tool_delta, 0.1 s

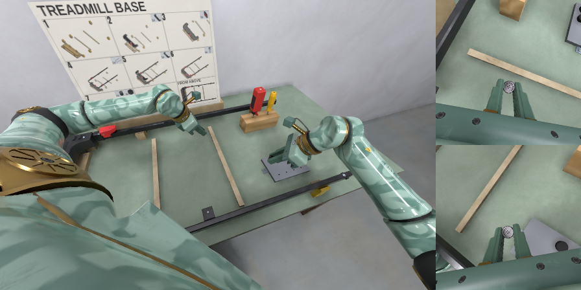R 196 429 299, -46 86 23, 45 0 89, 18. L -67 430 438, 46 86 23, 46 -1 -89, 17. Base. Head 32 50. Camera 551, 0 77 64, 100 0 0

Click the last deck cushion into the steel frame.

R500500500500500500483 L482456495507500488483 B500500500 E500500
